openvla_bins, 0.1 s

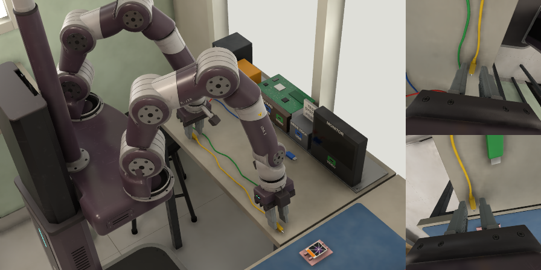R 198 224 1544, 17 82 55, 84 -41 35, 27. L -29 -11 1820, -3 62 78, -85 40 -35, 27. Base. Camera 2051, -7 -73 -68

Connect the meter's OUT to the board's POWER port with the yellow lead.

128 131 131 129 128 128 72 128 131 131 128 128 128 72 128 128 128
